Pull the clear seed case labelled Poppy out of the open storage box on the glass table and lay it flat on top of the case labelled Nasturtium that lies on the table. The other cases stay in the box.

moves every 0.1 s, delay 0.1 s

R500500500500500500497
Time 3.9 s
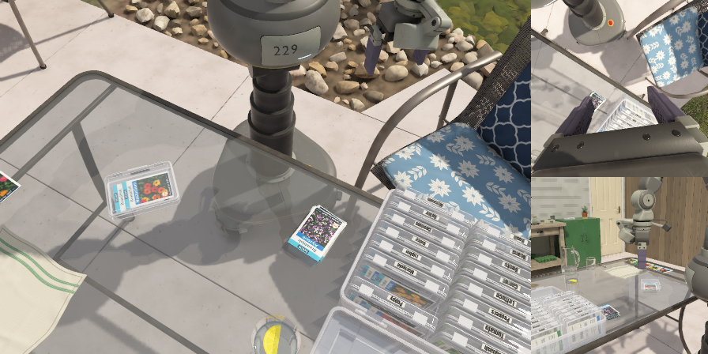C557 R565644413500600500596500527094e534514446

R499501493498498499500
R498504481495496496491
R495508464492493493500
R493513449488490491495
R492516439486488489500
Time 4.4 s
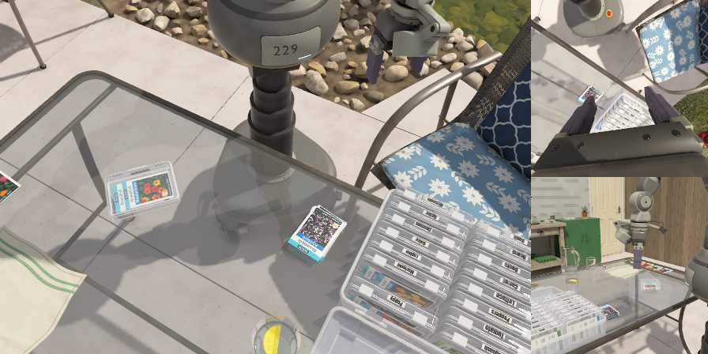C557 R565646406505600495595497532080e533515443

R492518435484487488494
R492518433483487487500
R491519433483487487494
R491520433483487487500
R491521433483487487495
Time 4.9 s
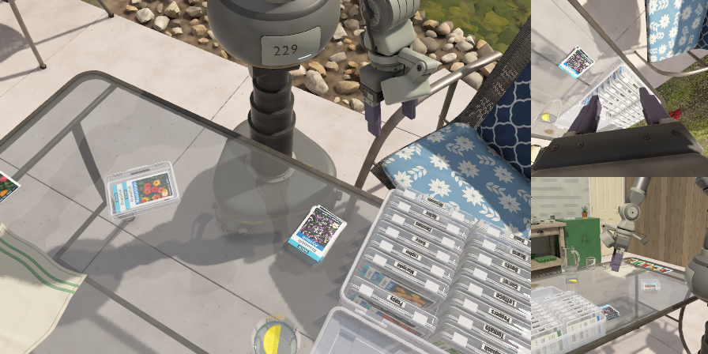C557 R562654379524594476586491550068e524523427

R492522433483487486500
R492522433483487486495
R492523434483487486500
R492524435483487486500
R492525435483487486500
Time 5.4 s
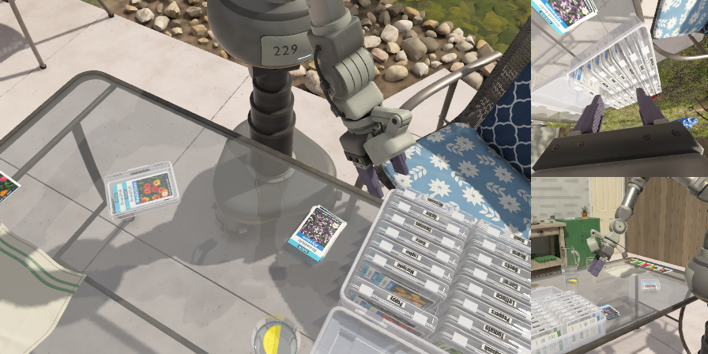C557 R559663352545581463573490568058e501542407

R492526436483486486500
R492525437483487486500
R490523439483489487500
R487521442484491488500e454645521
R487520449486492489500e483626523
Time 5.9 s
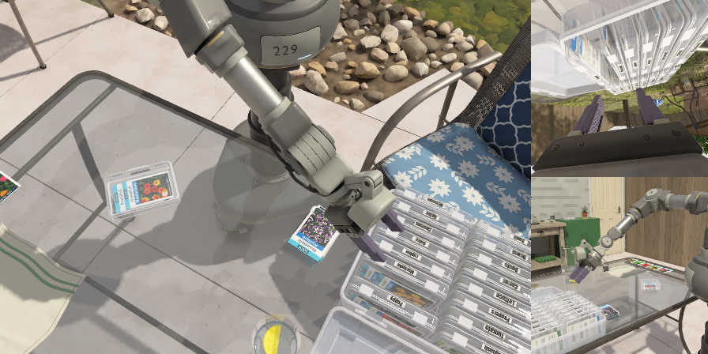C557 R558674327566562459556495583058e469587400

R488518461489494491500e503597519
R492514475493496493500
R495509487496498496500
hold
hold
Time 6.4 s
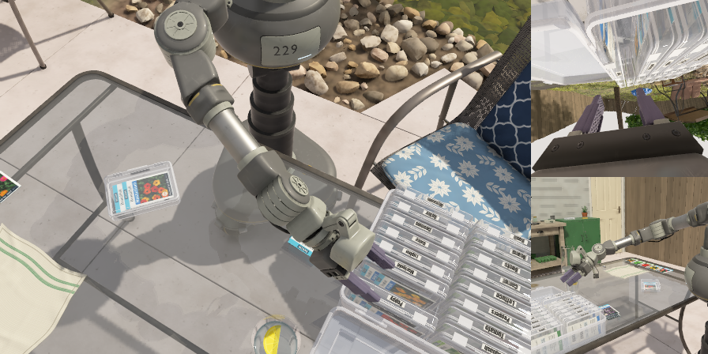C557 R554680314575551457550500587058e466624407

hold
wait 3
R501499500
hold
hold
R501499500
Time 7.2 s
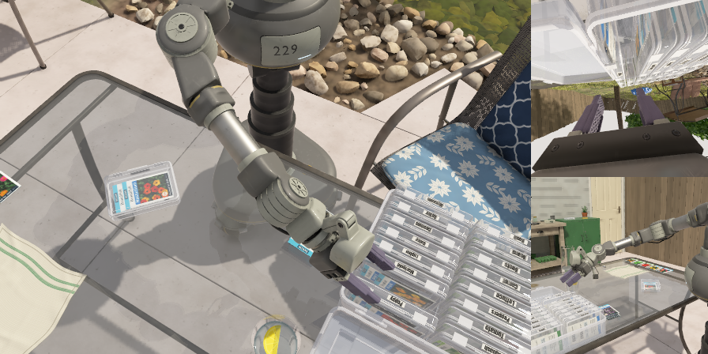C557 R554680313575550457550500587058e467625407

hold
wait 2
R502505499
R505511498
R509519496500499500500e516510496
R511524494e521512495
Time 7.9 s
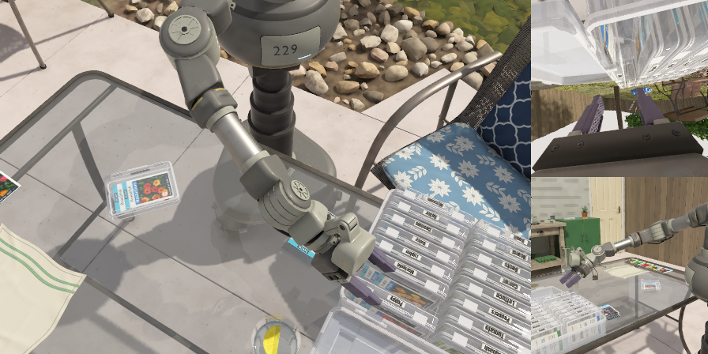C557 R555682313575550457549500587058e468626407

R511529495e524513494
R509531496e523515497
R505528498e518513499
R502523499e514511500
R500514499e508506500
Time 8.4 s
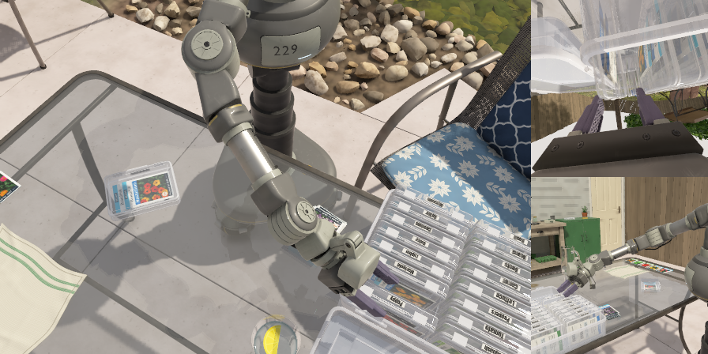C557 R559694311576550458549500587058e477632405

Re504503500
hold
R500500500499500500460
R500499500499500500460
R500499500500500500460
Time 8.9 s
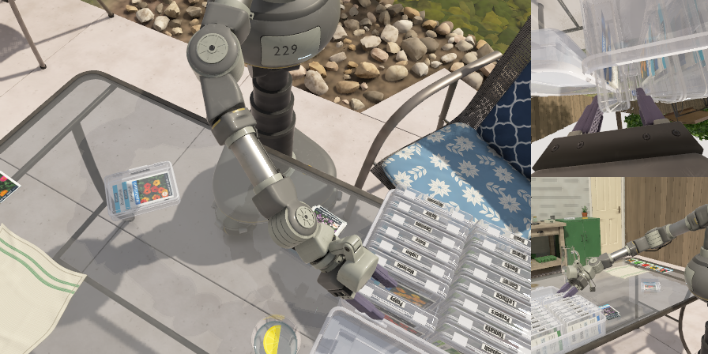C557 R559696311576550458549500587058e479634405

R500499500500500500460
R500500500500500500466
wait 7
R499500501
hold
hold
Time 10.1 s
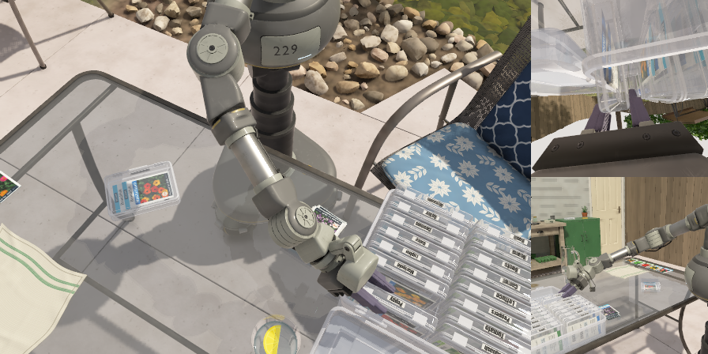C557 R559696311576550458549500587033e479634405

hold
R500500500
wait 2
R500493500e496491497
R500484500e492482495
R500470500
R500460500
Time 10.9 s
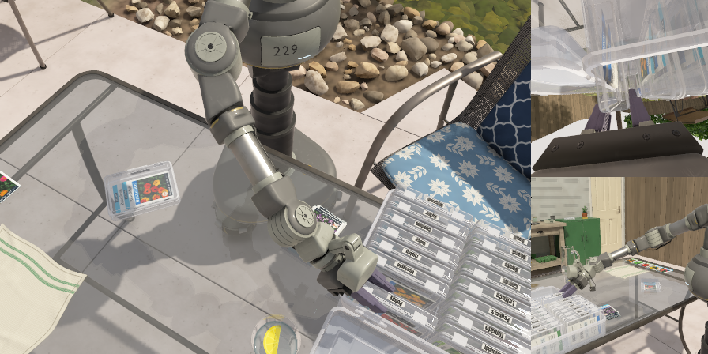C557 R559694311576550457549500587033e478632405

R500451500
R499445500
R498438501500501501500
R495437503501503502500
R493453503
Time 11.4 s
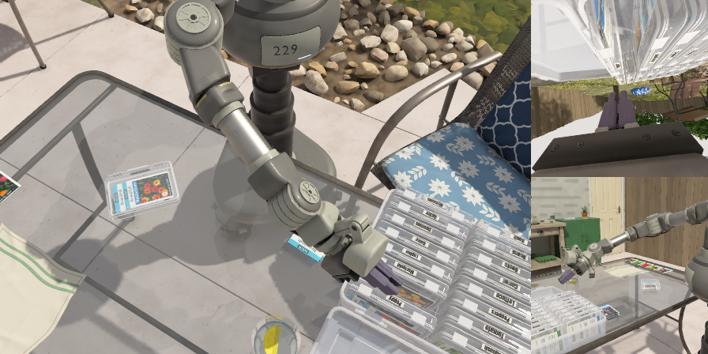C557 R558675311575550457549501587000e471615402

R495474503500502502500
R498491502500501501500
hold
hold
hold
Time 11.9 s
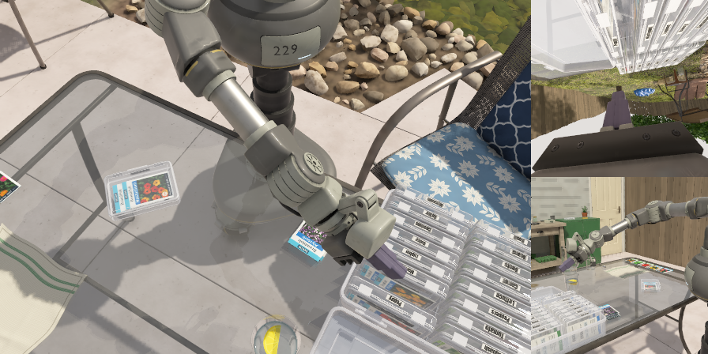C557 R557663312573552455552501585000e467601401

R500505500500500500540
R501512500500500500540
R502521500500499499540
R502527500500499499540
R502531500500499499533
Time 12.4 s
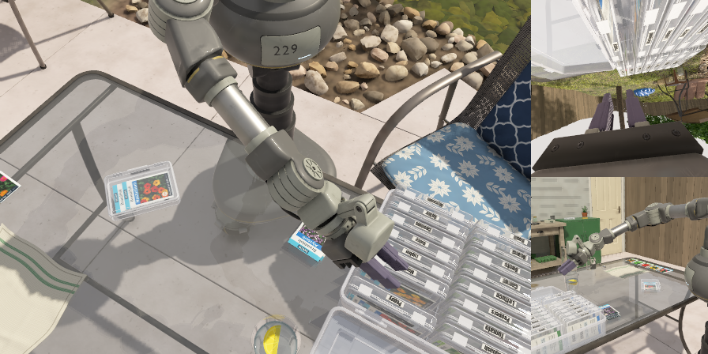C557 R557667312573551455552501586036e468604401

R502533500
R502533500500499499500
R502533500
R502533500500499499500
R502532500
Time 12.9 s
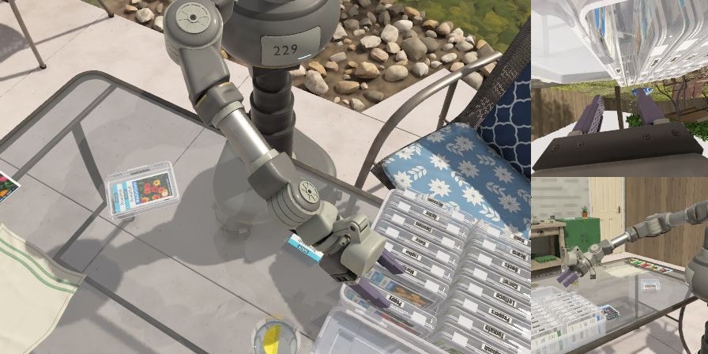C557 R558681311575551457550500586058e471617402

R501533500
R501532500
R501528500
R500522500
R500513501
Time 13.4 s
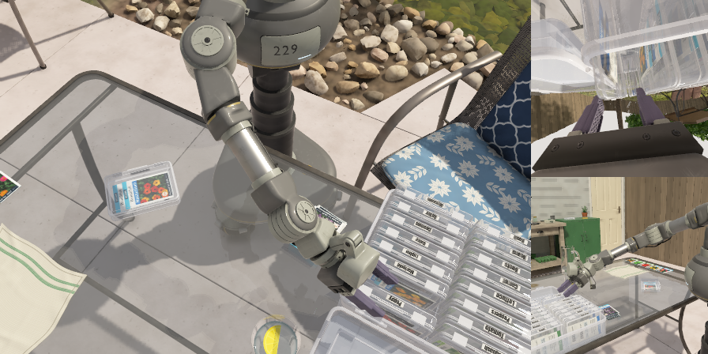C557 R558694311575550457550500587058e477629404

R500506500
hold
R500500500500500500460
R500500500500500500460
R500500500500500500460
hold
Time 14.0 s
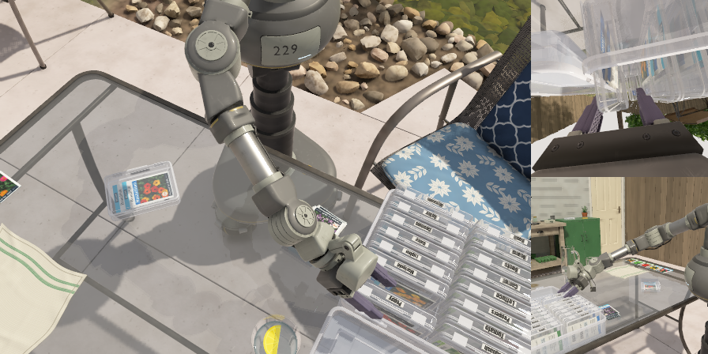C557 R558696311575550457550500587058e478632405

hold
R500499501500500500460
R500499501500500500490
R499499500500500500490
R499499500500500500490
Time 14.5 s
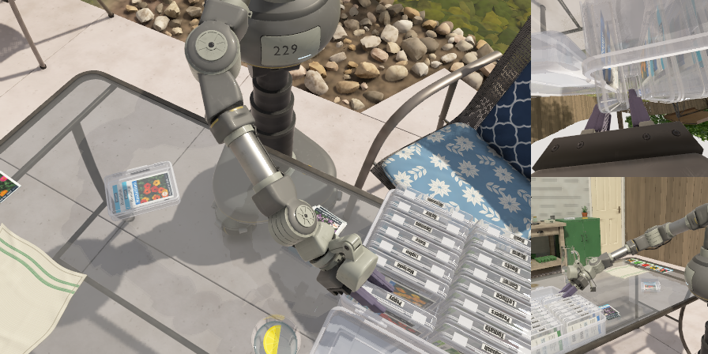C557 R558696311575550457550500587033e478632405

hold
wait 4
R500492500
R500484500
R500471500
R500460501
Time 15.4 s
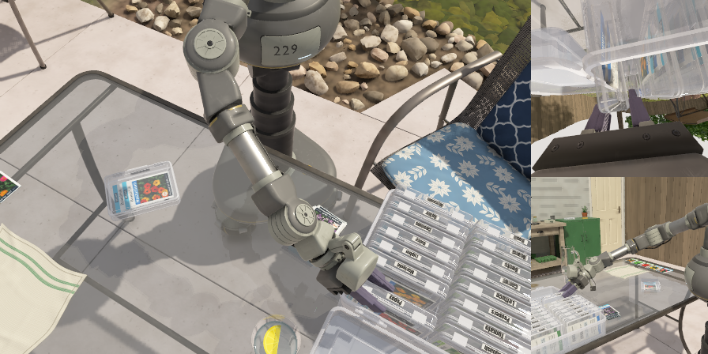C557 R558694311575550457550500587033e477630404

R500451501
R499444501
R498439501500501500500
R495436503500503502500
R481441509500507505500
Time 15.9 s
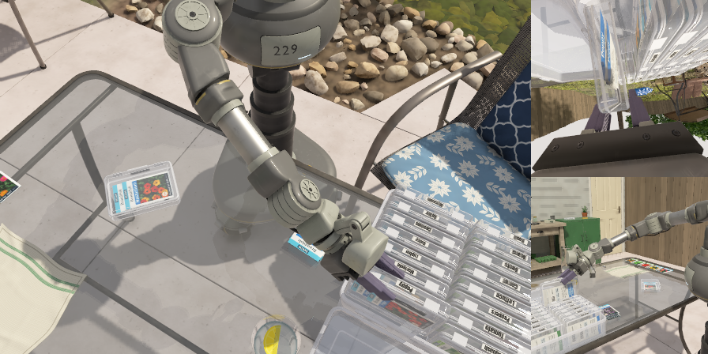C557 R558675311575550456550500586033e470613402

R466451517501512509500
R452467523502516511500
R445480526502519513500
R443492526502520514500
R443497525502521515500
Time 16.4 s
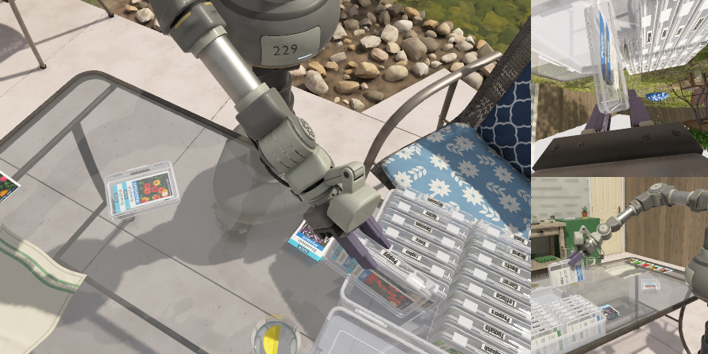C557 R545656318560558446564506577033e464576404

R445500523502521515500
R447501522502521515500
R449502521502521515500
R450503521502522515500
R452503521502522515500
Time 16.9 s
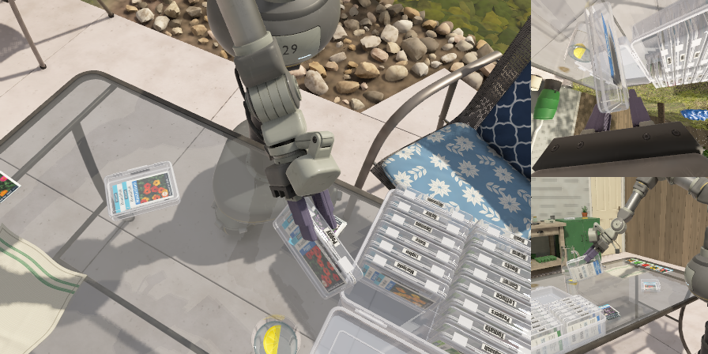C557 R523657328530569434581518556033e480548409

R454504521502521515500
R455504521502521515500
R455505521502521515500
R456505521501521516500
R457504521501521516500
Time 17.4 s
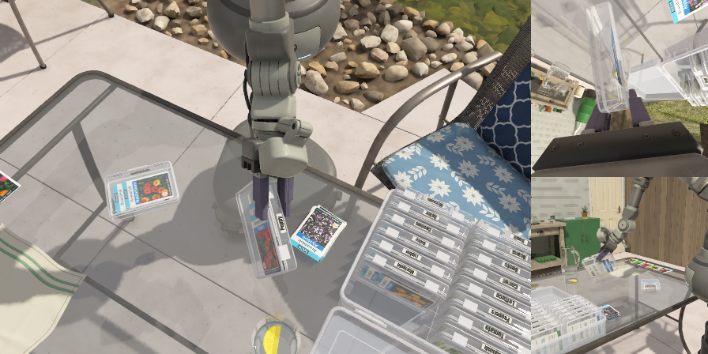C557 R504658336496573432589534531033e500538410

R458504522502521516500
R458504522502521515500e541509496
R458504523502521515500e538512494
R458504524502521515500e536516493
R459504524502521515500e535519492
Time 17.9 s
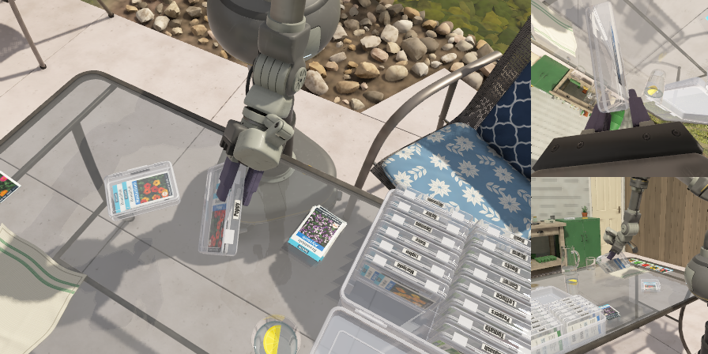C557 R486660345462570440586551506033e516540409

R459504524502521515500
R458504525502521515500
R458504525502520515500
R458505526502520515500
R458506526502520515500
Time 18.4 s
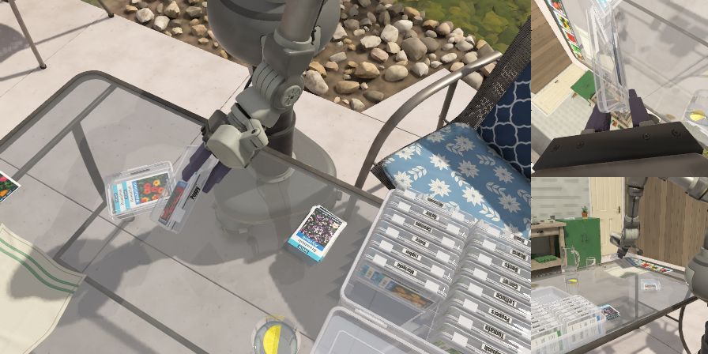C557 R468661355433561457572567483033e528548406

R458507527502521514500
R457508527502521514500
R455511529502521514500
R455516530503520514500
R455522530503520514500
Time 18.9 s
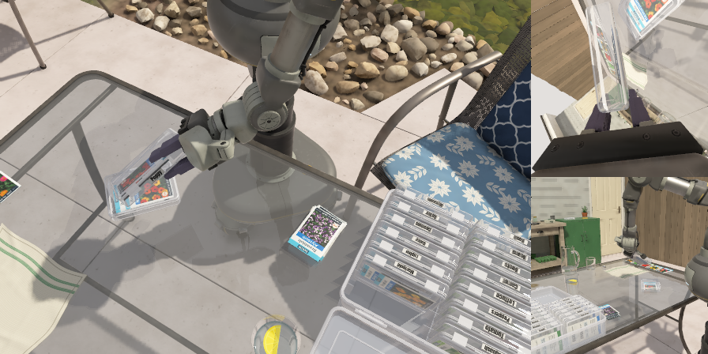C557 R450664366413546481550580467033e529561400

R457529529502520514500
R466541524502520514500
R477552518501518513500
R488554511501514510500
R495548507501509506500
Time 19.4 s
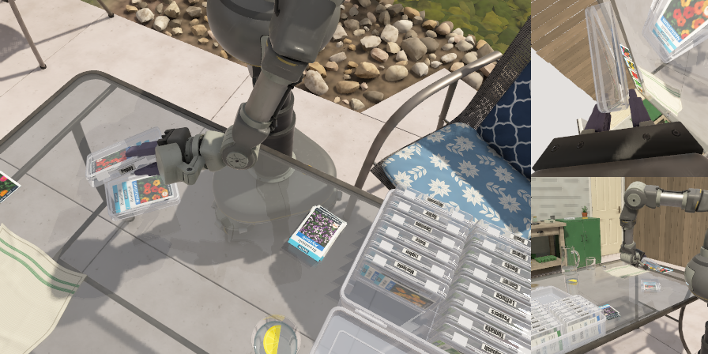C557 R434677376404528509522588459033e520585392

R499534504
R500520502
R501509500
hold
hold
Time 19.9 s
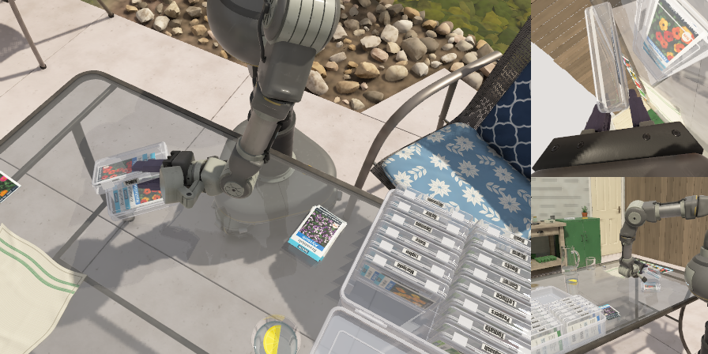C557 R433691378404522517514590458033e515601391

R500500500
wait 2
R499504500500500501500
R499509500
R499514500
R499517499500499501500
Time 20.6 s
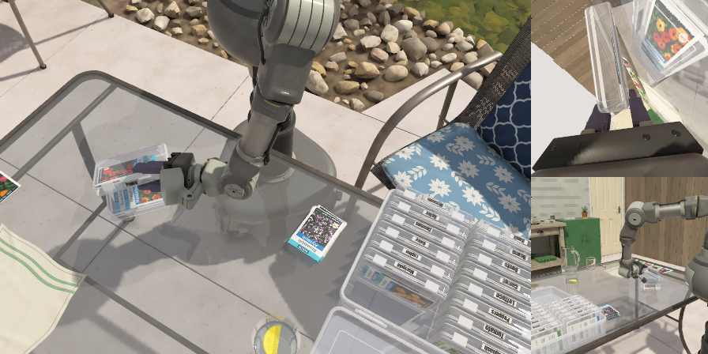C557 R432692378404522517513590458033e515602391

R499518500
R499517500
R500513500
R500510500
hold
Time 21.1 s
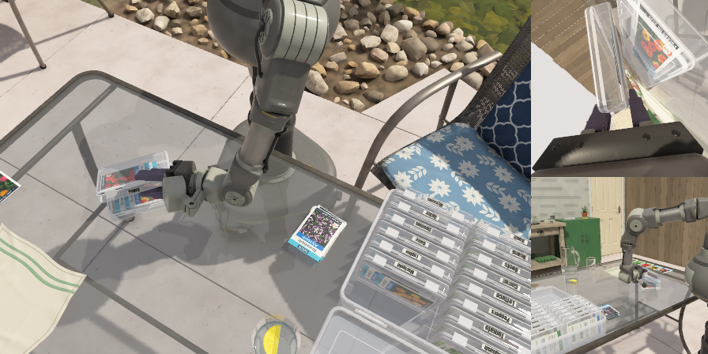C557 R432699377404521516513590458033e513610392

hold
hold
hold
R500500500500500499527
hold
hold
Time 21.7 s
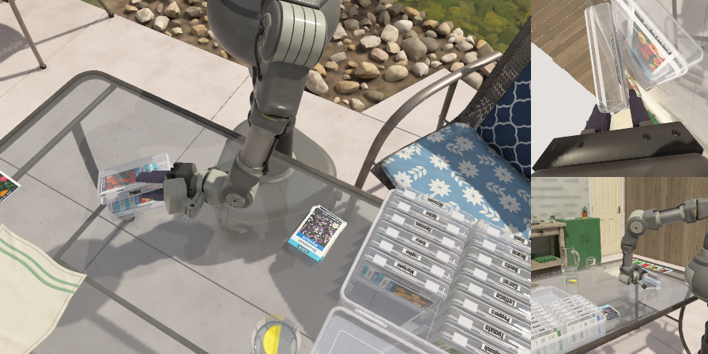C557 R432701377404521516513590458033e513611393

hold
hold
hold
R501500499
R502504495
R504508490500499499500
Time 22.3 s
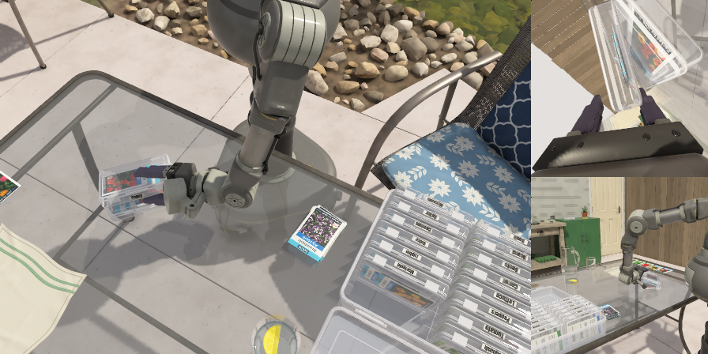C557 R432701377404522516513590458060e513611392

R505510487
R505510486
R504511489
R503512493500500500500
R502513496
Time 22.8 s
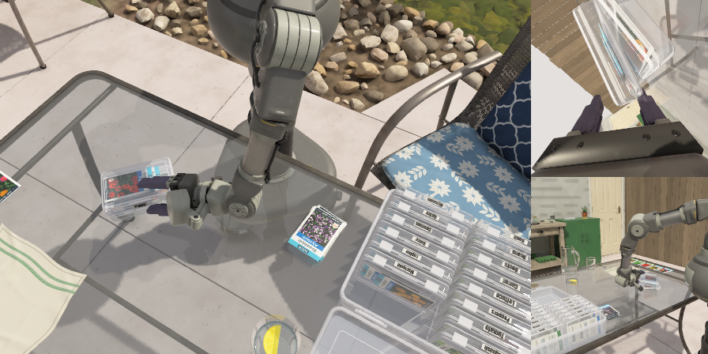C557 R434705372404522515514590458060e512615393

R501514497
R502512494
R503509491
R505504484
R507500480
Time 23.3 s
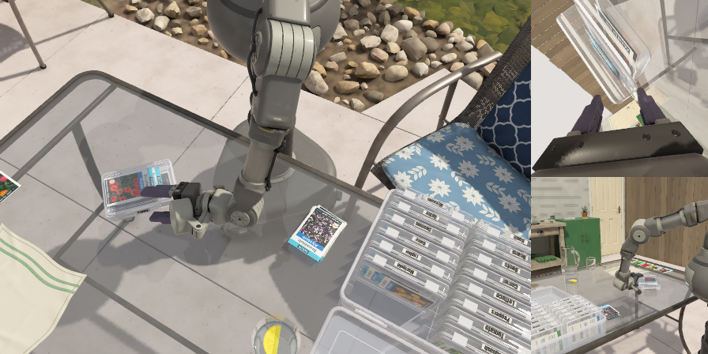C557 R435710370404522516514590459060e510621395

R508488479e504497499
R509474481e509481494
R509457486
R509446492
R508446497
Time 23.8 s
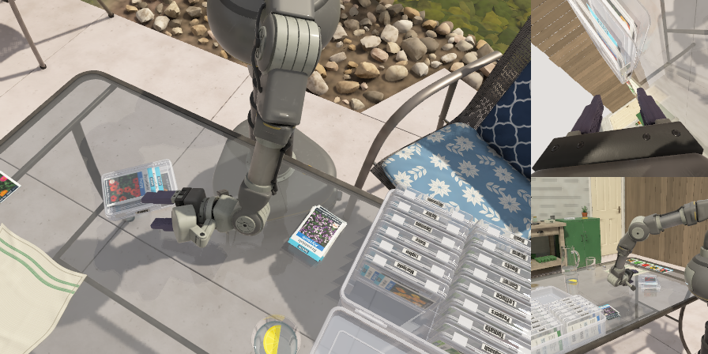C557 R438701362404523515514590458060e512618394

R507453499
R505469501
R502483501
hold
hold
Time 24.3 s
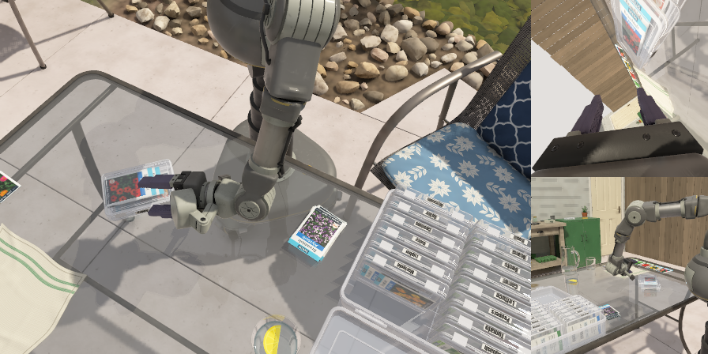C557 R441687362404523515515590458060e515600391

hold
hold
R500500500
hold
hold
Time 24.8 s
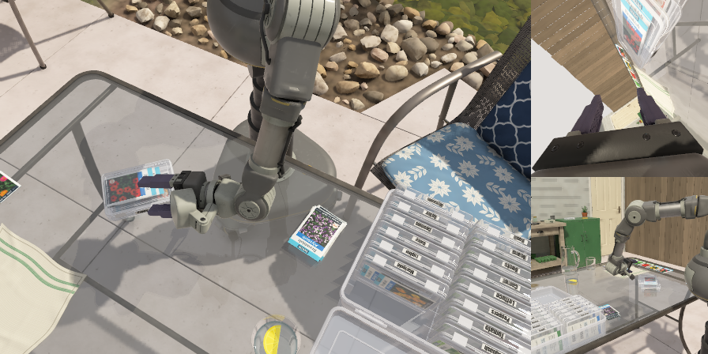C557 R441686362404522515514590459060e515600391

hold
hold
hold
hold
hold
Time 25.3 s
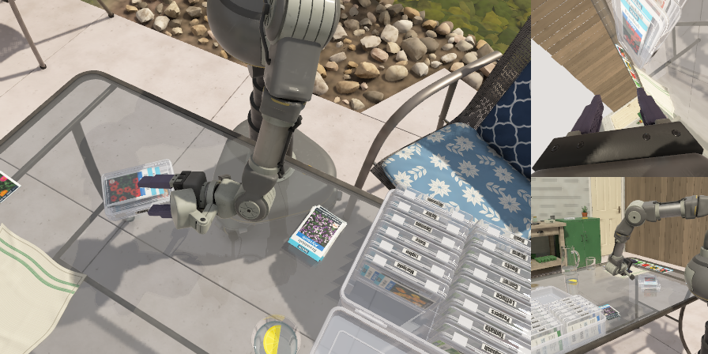C557 R441686362404522515514590459060e515600391

done
